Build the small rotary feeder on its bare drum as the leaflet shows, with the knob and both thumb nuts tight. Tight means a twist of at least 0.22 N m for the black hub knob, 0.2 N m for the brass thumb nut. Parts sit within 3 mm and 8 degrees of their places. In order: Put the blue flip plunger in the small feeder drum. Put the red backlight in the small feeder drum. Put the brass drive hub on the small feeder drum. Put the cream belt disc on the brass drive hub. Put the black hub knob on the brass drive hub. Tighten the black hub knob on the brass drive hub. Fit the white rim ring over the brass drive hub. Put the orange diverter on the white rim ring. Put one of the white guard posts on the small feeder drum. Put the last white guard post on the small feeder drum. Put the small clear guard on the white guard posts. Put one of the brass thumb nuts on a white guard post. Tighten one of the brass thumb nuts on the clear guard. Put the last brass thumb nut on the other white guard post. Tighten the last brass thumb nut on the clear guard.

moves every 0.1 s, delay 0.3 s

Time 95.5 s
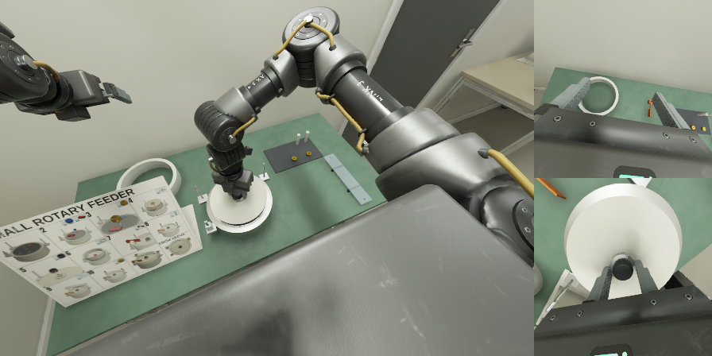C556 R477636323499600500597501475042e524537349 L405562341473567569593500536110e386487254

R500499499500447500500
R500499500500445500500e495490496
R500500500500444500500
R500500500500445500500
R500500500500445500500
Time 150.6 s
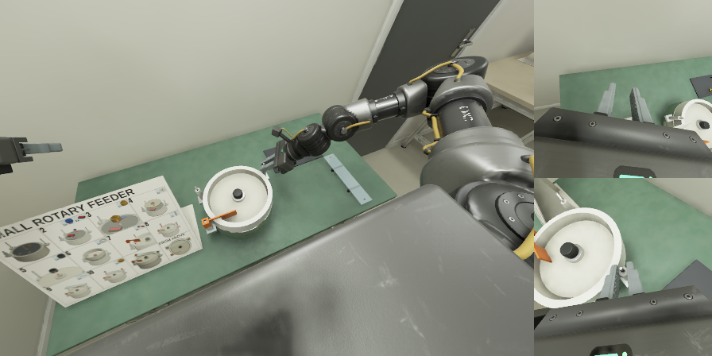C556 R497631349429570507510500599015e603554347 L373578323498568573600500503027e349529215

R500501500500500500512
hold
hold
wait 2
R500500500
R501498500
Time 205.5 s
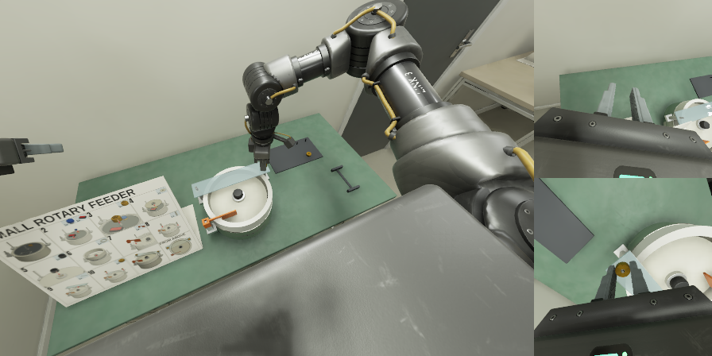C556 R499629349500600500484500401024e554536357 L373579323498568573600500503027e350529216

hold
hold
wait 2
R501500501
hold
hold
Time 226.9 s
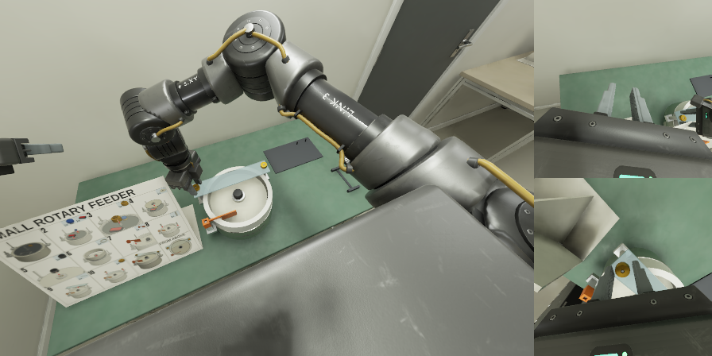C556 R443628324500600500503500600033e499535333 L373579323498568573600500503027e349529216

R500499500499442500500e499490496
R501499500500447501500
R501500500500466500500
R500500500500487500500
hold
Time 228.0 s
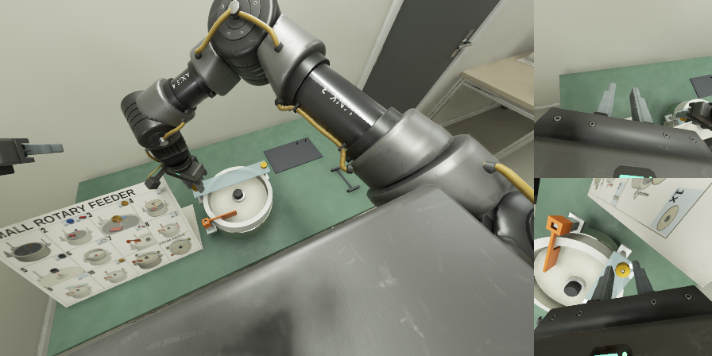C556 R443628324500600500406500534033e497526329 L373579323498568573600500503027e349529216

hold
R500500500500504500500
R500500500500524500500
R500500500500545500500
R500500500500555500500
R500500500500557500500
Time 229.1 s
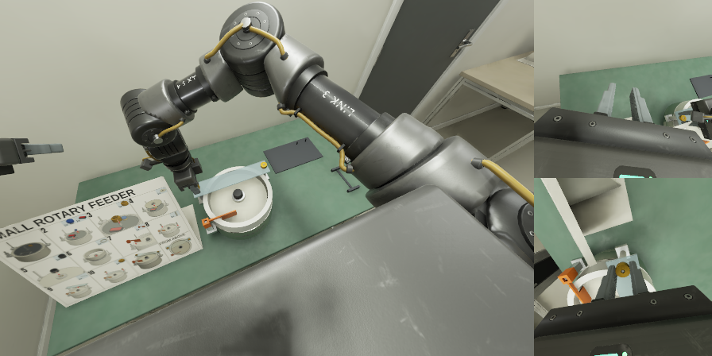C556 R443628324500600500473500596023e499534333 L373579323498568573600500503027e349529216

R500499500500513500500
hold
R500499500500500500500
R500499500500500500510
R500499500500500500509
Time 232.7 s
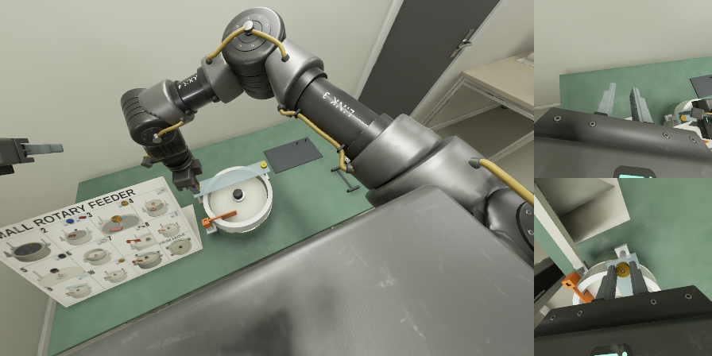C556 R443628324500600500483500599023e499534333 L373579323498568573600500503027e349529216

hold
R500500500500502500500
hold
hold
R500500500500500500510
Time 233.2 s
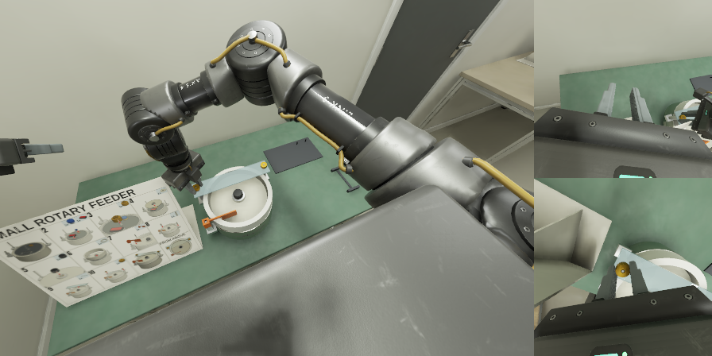C556 R443629324500600500544500590023e499538335 L373579323498568573600500503027e349529216

R500500501500500500509
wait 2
R500500500500496500500
R500500499500477500500
R500499499500456500500
R500499499500445500500
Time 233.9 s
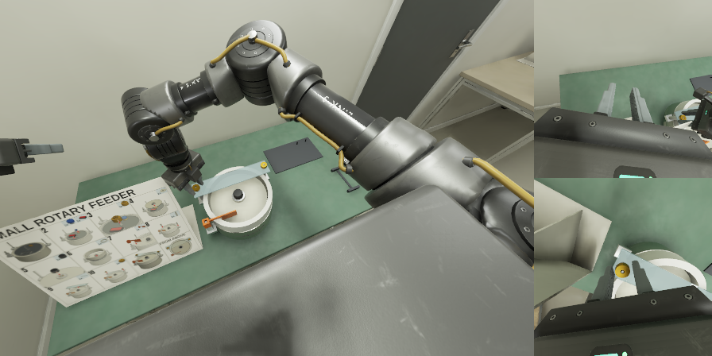C556 R443629324500600500544500590032e499538334 L373579323498568573600500503027e349529216

R500499500500443500500
R500500500499443500500e497483493
R500500500499443500500
R501500500500443500500e498489495
R501500500500446501500
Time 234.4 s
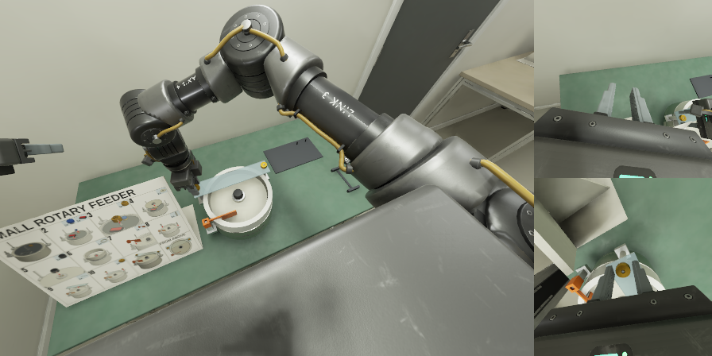C556 R443628324500600501472499596032e498533332 L373579323498568573600500503027e349529216

R500500500500466500500
R500500500500487500500e500501500
hold
hold
hold
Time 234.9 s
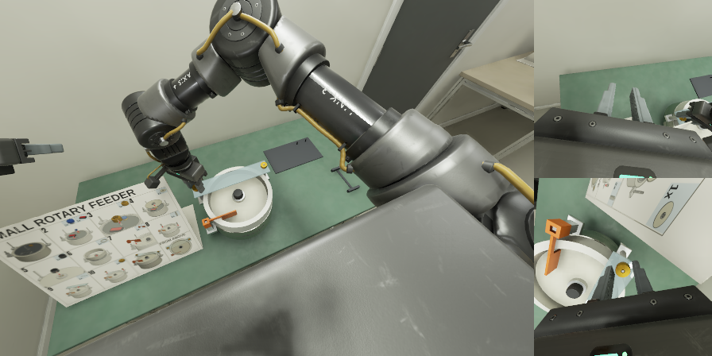C556 R443629324500600500407500536032e497527329 L373579323498568573600500503027e349529216

R501499499500501500468
hold
R500500500
hold
hold
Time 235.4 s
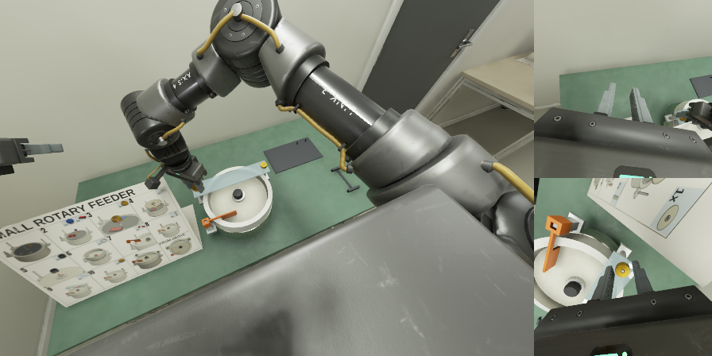C556 R443628324500600500406500535032e497527330 L373579323498568573600500503027e349529215

hold
R500500500500512500500
R500500500500534500500
R500500500500551500500
R500500500500556500500
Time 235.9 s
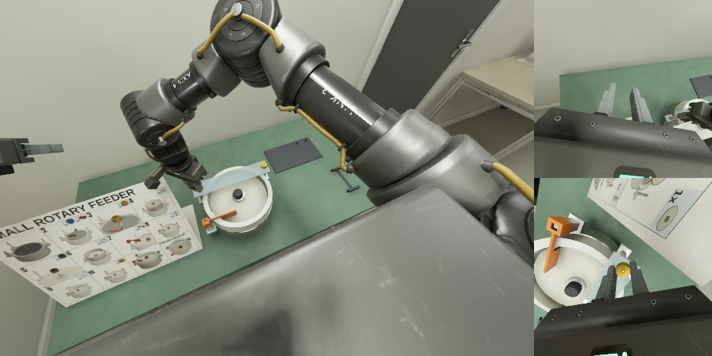C556 R443628324500600500407500536023e497527330 L373579323498568573600500503027e349529216

R500500500500557500500
R500500500500557500500
R500500500500557500500
R500500500500557500500e501507502
R500500500500545500500e500500500
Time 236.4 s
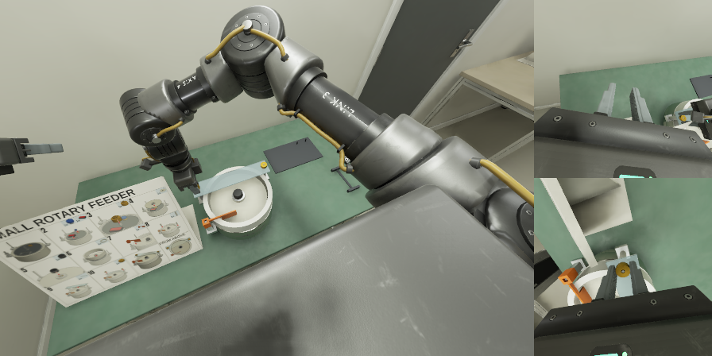C556 R443628324500600500464500593023e499534333 L373579323498568573600500503027e349529215

R500500500500523500500
hold
hold
hold
R500500500500500500510
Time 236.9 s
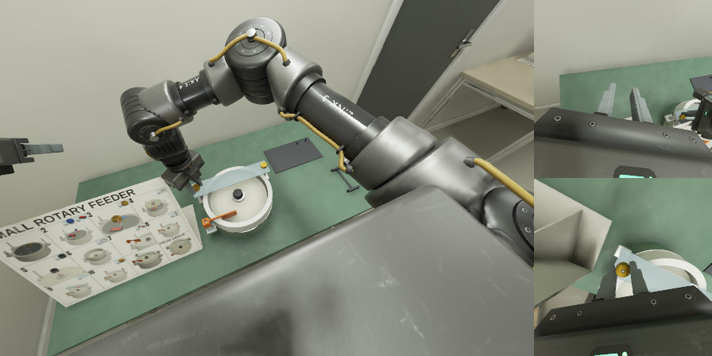C556 R443628324500600500544500590023e499537334 L373579323498568573600500503027e349529216

R500500500500500500509
hold
hold
R501500500500487500500
R501500500500465500500
R500500500500449500500
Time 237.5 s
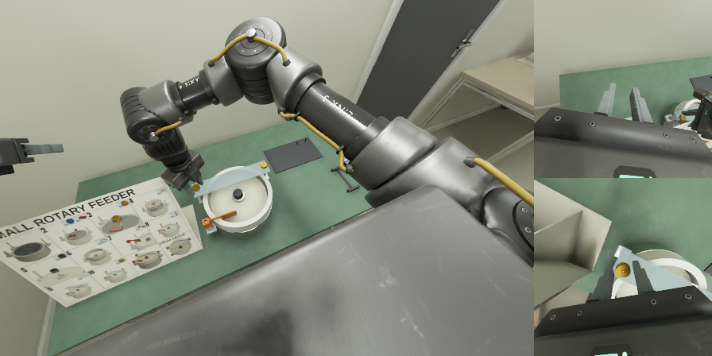C556 R443628324500600500544500590033e499537334 L373579323498568573600500503027e350529216

R500499500500444500500
R500500500500443500500
R500500500499443500500
R500500500499443500500
R501499500500443501500e499490496
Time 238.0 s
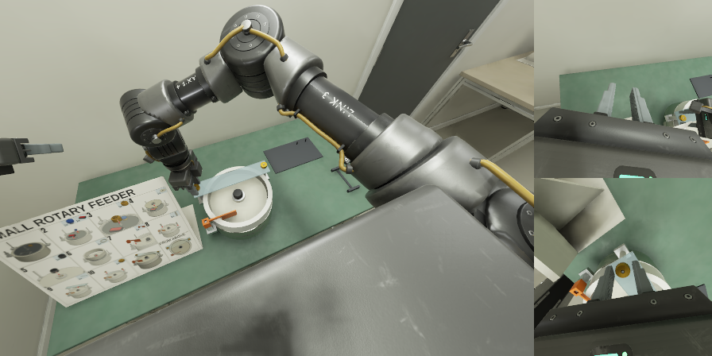C556 R443628324500600500481500598032e498533332 L373579323498568573600500503027e349529216

R501499500500456501500
R501500500500478500500
hold
hold
R500500500500500500468
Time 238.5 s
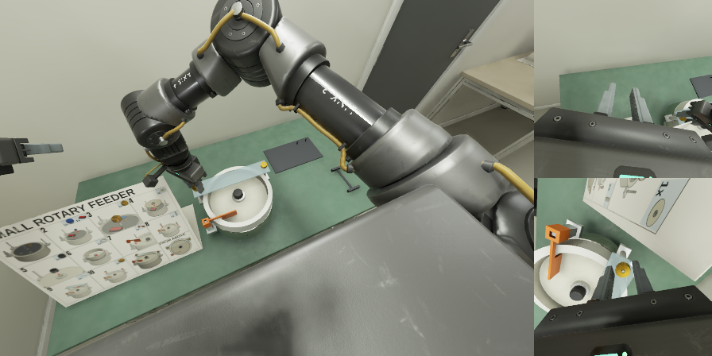C556 R443628324500600500408500540032e497527330 L373579323498568573600500503027e350529216

hold
hold
hold
R500499500500504500500
R500500500500523500500
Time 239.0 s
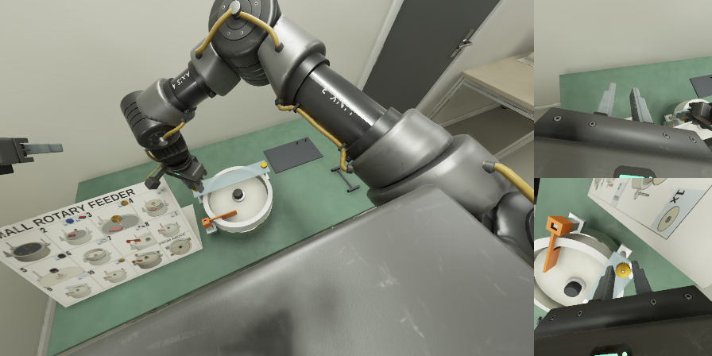C556 R443628324500600500406500534025e497526329 L373579323498568573600500503027e350529216

R500500500500545500500
R500500500500555500500
R500499500500557500500
R500499500500557500500
R500499500500558500500
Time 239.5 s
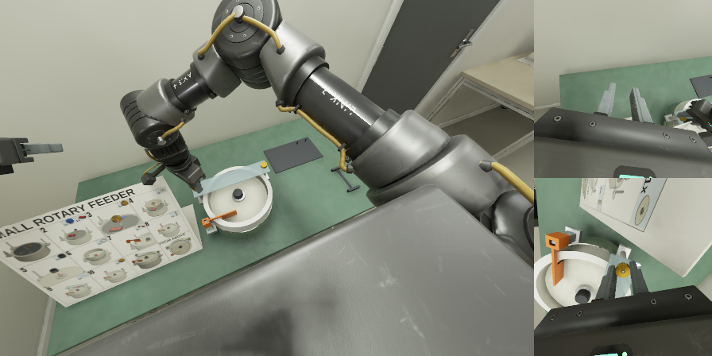C556 R443628324500600500422500562024e498529331 L373579323498568573600500503027e350529216

R500499500500557500500
R500499500500553500500e501506502
R500499500500534500500
R500499500500513500500
hold
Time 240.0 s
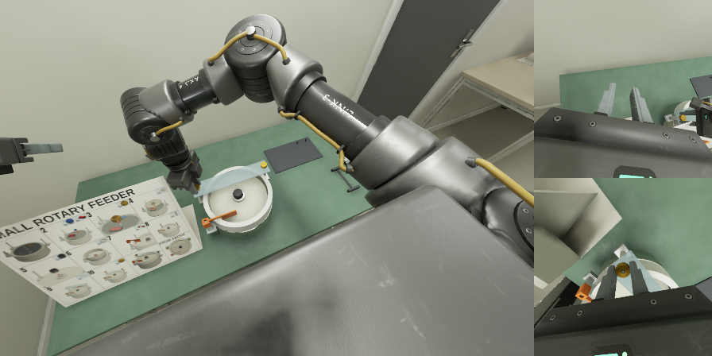C556 R443628324500600500515500599024e499537334 L373579323498568573600500503027e350529215

hold
R500499500500500500510
R500499500500500500509
hold
R501500500
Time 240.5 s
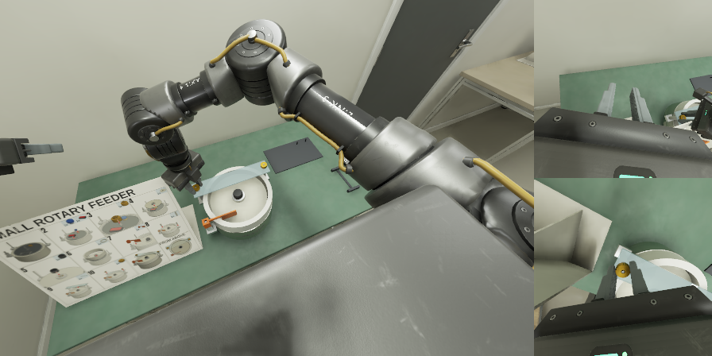C556 R443629324500600500544500590024e499538334 L373579323498568573600500503027e349529215

R501501500500496500500
R501500500500477500500e498492497
R500500500500456500500
R500500500500445500500
R500500499500443500500
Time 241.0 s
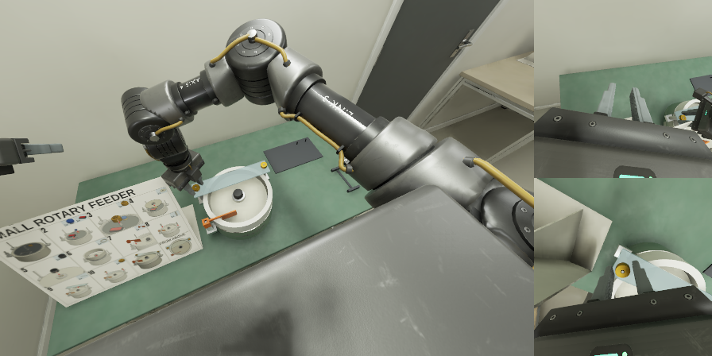C556 R443628324500600500542500591033e499538334 L373579323498568573600500503027e349529216

R500499500500442500500
R501500500500443500500
R501499500500443500500e499490496
R500500500499447500500
R500500500499466500500
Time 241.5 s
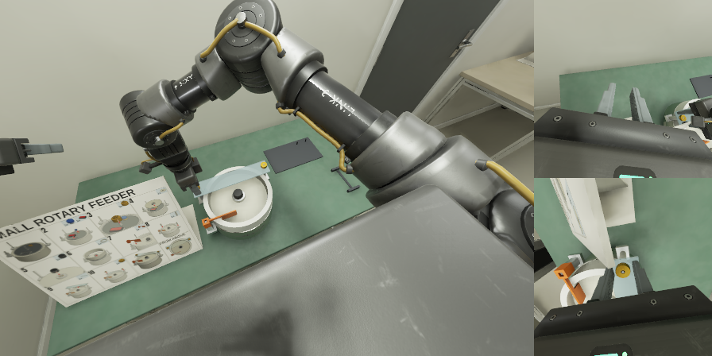C556 R443628324500600500443500582033e498530331 L373579323498568573600500503027e350529216

R500500500500487500500
hold
hold
R501500501500500500467
hold
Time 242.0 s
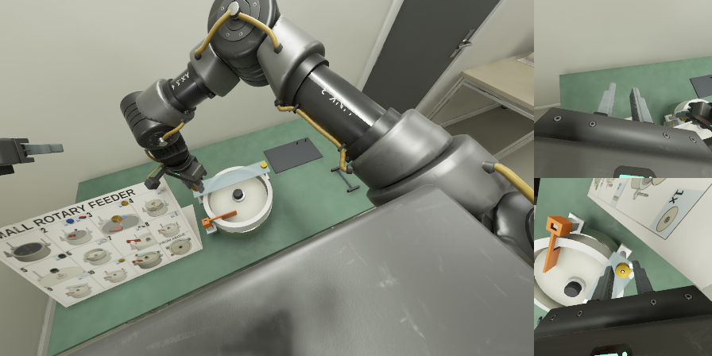C556 R443628324500600500406500534033e497526329 L373579323498568573600500503027e350529216

hold
hold
R500499500500504501500
R500499500500524500500
R500499500500545500500
R500499500500555500500
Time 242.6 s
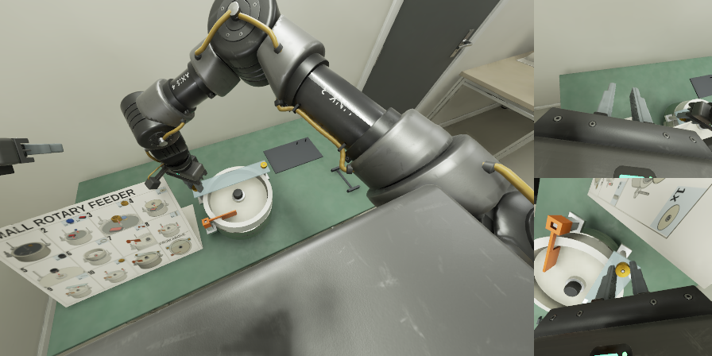C556 R443628324500600500406500534024e497526329 L373579323498568573600500503027e349529216

R500499500500556500500
R500499500500557500500
R499499500500557500500
R499499500500557500500
R499499500500554500500e500505501
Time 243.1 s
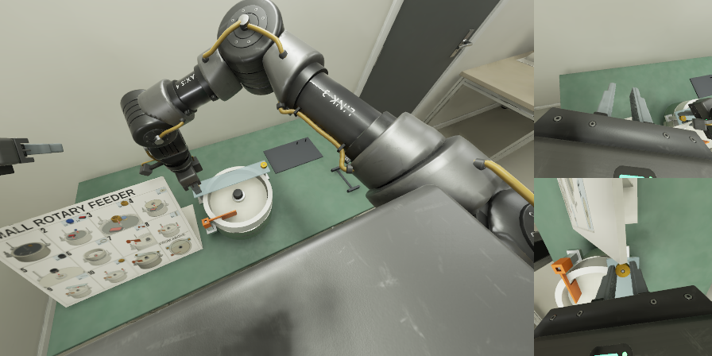C556 R443628324500600500454500589024e498532332 L373579323498568573600500503027e349529215

R499499500500534500500
R499499501500513500500
hold
hold
R500499501500500500510
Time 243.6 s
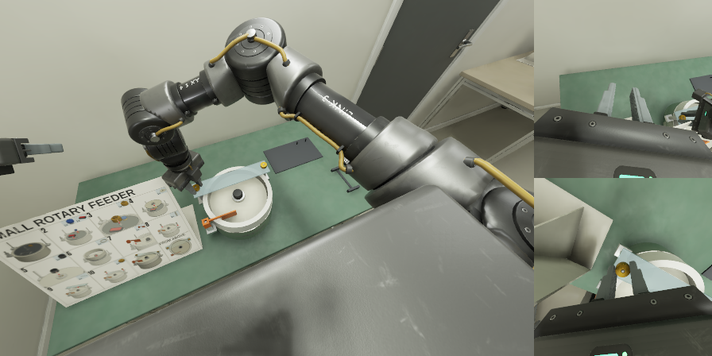C556 R443629324500600500542500591024e499537334 L373579323498568573600500503027e349529216

R500499501500500500509
hold
R500500500
R500500499500487500500
R500500499500465500500
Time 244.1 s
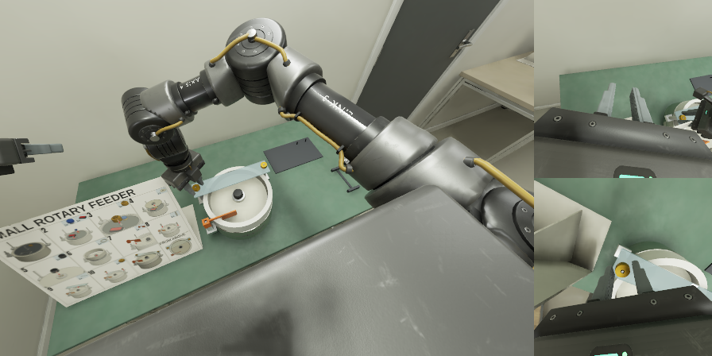C556 R443628324500600500544500590033e499537334 L373579323498568573600500503027e350529216

R500500500500449500500
R500500500500443501500e498481494
R500500499500443501500
R501499500500443500500
R501499500500443500500e498492496
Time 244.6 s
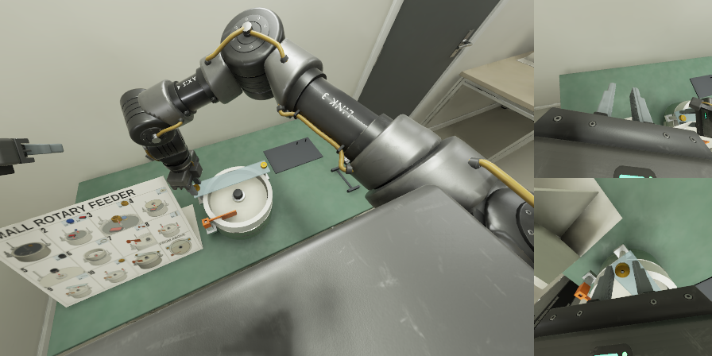C556 R443629324500600500492500600033e499534333 L373579323498568573600500503027e349529216

R500500500500443500500e499497498
R500500500500455500500
R501500500500477500500
hold
hold
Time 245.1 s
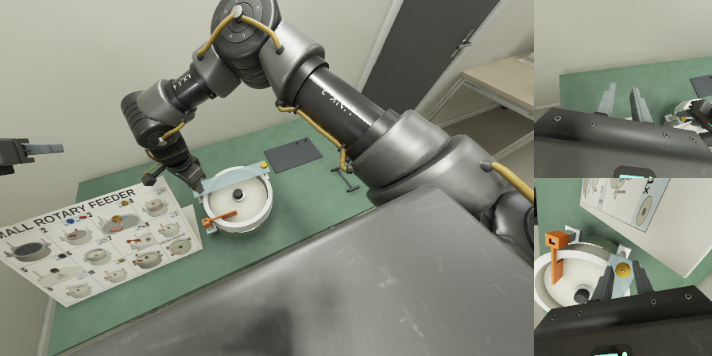C556 R443629324500600500411500545033e497528330 L373579323498568573600500503027e349529216

hold
R500500501500501500467
hold
hold
hold
hold
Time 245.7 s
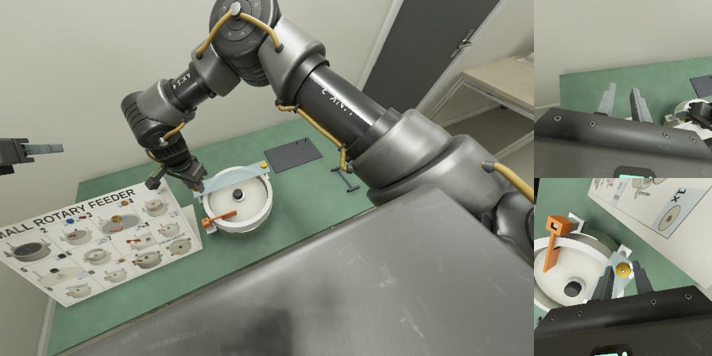C556 R443628324500600500406500534033e497527329 L373579323498568573600500503027e349529216

hold
hold
hold
R500500500500512500500
R500500500500534500500
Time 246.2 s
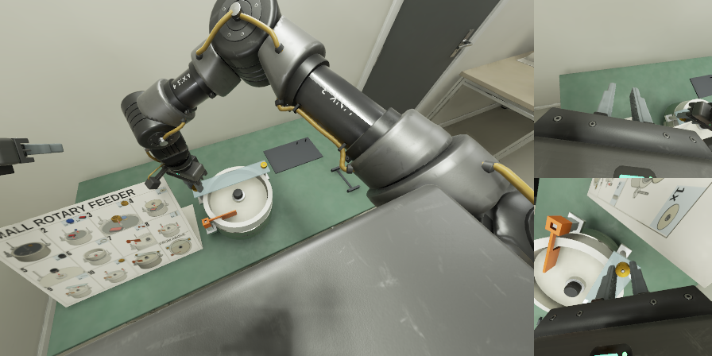C556 R443628324500600500406500535023e497527329 L373579323498568573600500503027e349529216

R500500500500551500500
R500500500500557500500
R500500500500557500500
R499500500500557500500
R499500500500557500500
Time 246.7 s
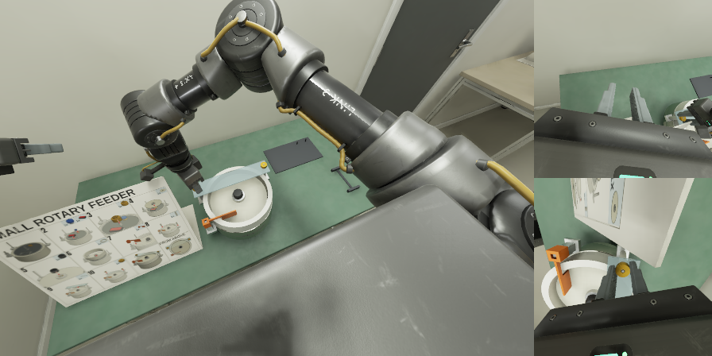C556 R443628324500600500437500577023e498530331 L373579323498568573600500503027e349529215

R499500500500557500500e502509503
R499499500500545500500
R499499500500523500500
hold
hold
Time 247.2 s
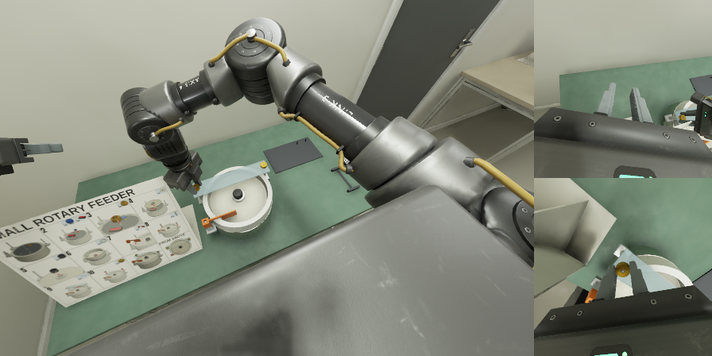C556 R443628324500600500533500594023e499537334 L373579323498568573600500503027e349529215

hold
R500499501500499500510
R500499501500499500509
hold
R500500500
R500500499500487500500
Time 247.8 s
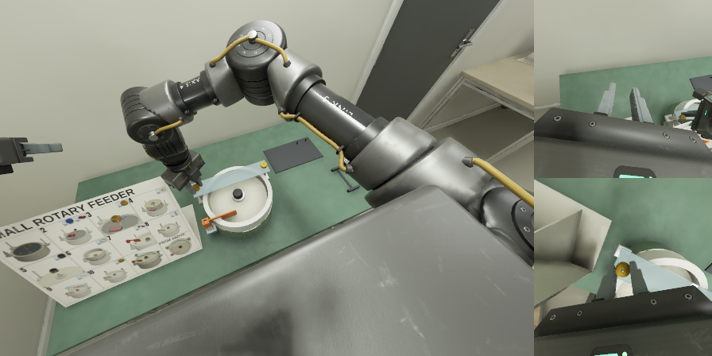C556 R443628324500600500544500590028e499538334 L373578323498568573600500503027e349529216

R500500499500465500500
R500500500500449500500e498483495
R500500500500444501500
R500500500500443501500
R501500499500443500500
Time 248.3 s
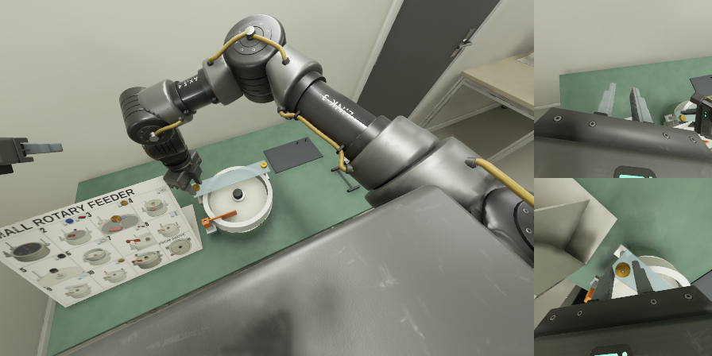C556 R443628324500600500513500599032e499536334 L373579323498568573600500503027e349529215

R501499500500443500500
R500499500500443500500e498492496
R500500500500455500500
R500500500499477500500
R500500500
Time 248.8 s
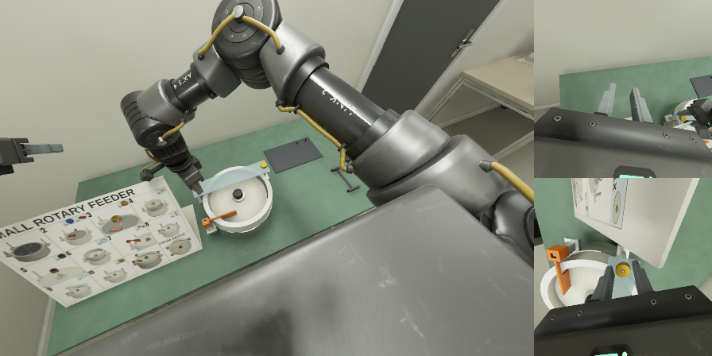C556 R443628324500600500421500561032e497528330 L373579323498568573600500503027e349529216

R500500500500500500500
R501500500
R501499500500500500468
hold
R500500500
hold
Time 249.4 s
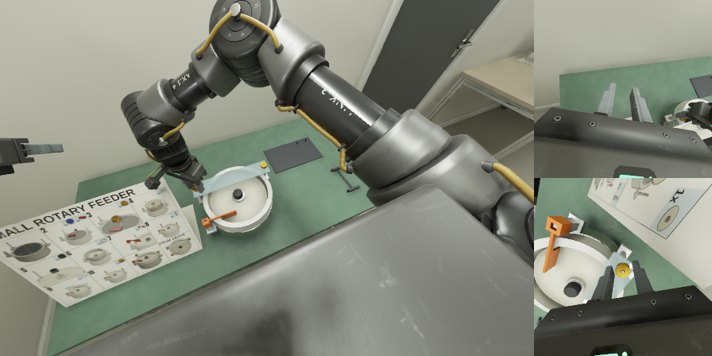C556 R443628324500600500406500534032e497527329 L373579323498568573600500503027e349529215

R500500500500513500500
R500500500500535500500
R500500500500551500500
R500500500500557500500
R500500500500557500500
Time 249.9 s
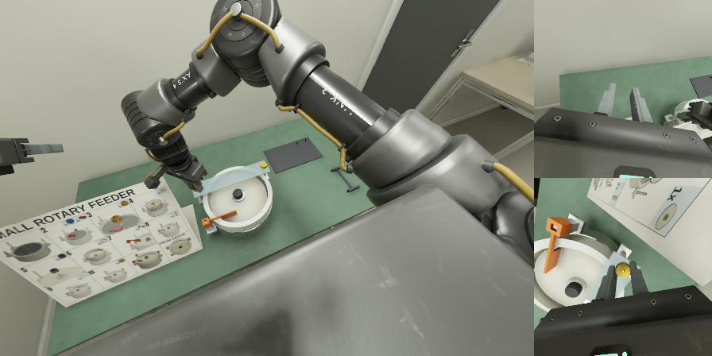C556 R443628324500600500409500541023e497527330 L373579323498568573600500503027e349529216

R500500500500557500500
R500500500500557500500
R500500500500557500500e501507502
R500500500500545500500
R500500500500523500500
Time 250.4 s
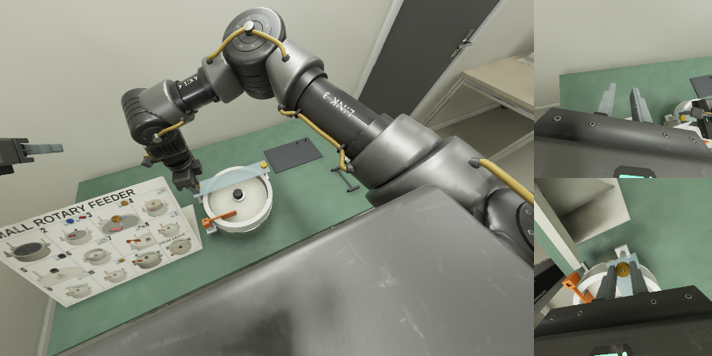C556 R443628324500600500484500599023e499535334 L373579323498568573600500503027e349529216

hold
hold
R500500500500500500510
R500500500500500500509
hold
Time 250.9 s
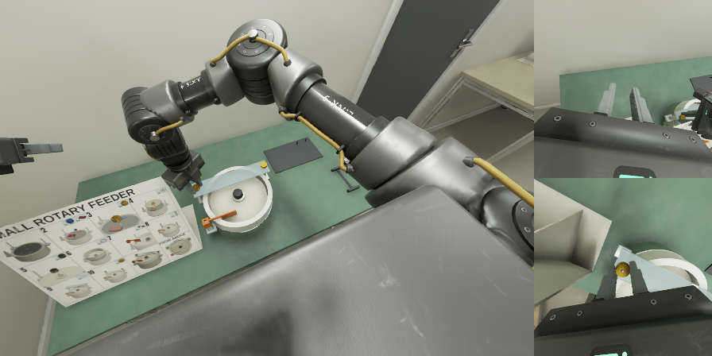C556 R443628324500600500544500590023e500538334 L373579323498568573600500503027e349529216

hold
R500500500500496500500
R500500500500477500500
R500500500500456500500
R500500500500445500500e496482493
